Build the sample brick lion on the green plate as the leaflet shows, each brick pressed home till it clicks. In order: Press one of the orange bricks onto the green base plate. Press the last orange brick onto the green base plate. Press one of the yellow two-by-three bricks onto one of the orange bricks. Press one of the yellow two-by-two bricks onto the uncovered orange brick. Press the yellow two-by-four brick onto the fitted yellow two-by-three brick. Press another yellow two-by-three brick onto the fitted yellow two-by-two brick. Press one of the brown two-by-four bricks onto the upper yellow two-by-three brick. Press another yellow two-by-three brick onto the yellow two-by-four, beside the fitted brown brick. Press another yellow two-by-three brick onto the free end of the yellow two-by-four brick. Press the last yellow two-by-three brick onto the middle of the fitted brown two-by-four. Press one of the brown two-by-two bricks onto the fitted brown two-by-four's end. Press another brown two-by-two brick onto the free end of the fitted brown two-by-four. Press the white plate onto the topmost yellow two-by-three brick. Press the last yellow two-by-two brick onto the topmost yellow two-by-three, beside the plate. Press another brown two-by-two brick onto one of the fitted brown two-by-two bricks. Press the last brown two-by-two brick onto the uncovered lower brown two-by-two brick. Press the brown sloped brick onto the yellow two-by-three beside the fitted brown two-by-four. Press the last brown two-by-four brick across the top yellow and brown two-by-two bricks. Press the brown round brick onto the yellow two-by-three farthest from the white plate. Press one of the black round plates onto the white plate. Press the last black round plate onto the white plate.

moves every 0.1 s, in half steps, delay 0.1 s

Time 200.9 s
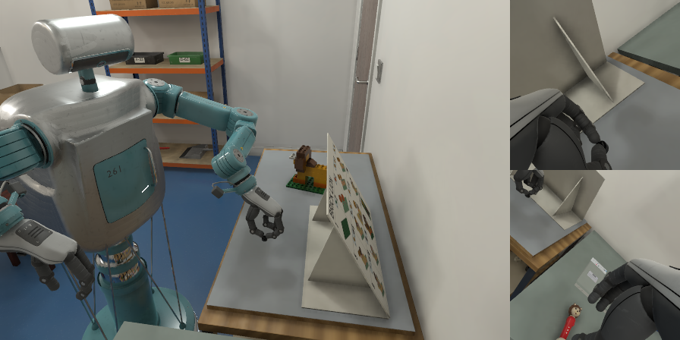C528 R417608356500600500598500482043t515518624i521576625m504576626e322577354 L505640431497598482402500518000t518465606i519446608m506456563e488594520

L532470613501456502500e506488572
L532470613501456502500e502486570
L532470613503456501500e499484569
L532470613503456501500e495482570
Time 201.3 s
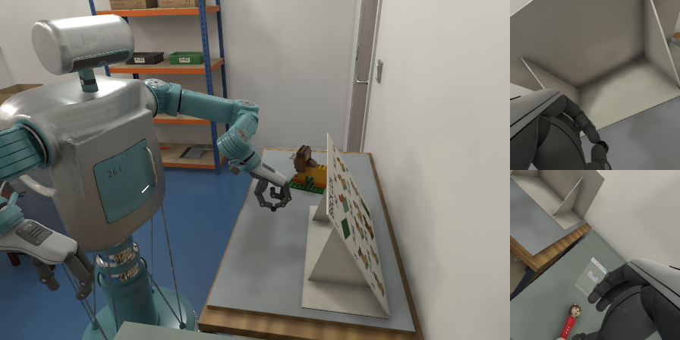C528 R417608356500600500598500482043t515518624i521576625m504576626e322577354 L512634455503598482401500486000t518465606i519446608m506455563e489592535

L532472613501456502500e491484568
L532472613501456502500e488482567
L532472613501456502500
L533468612502456499500
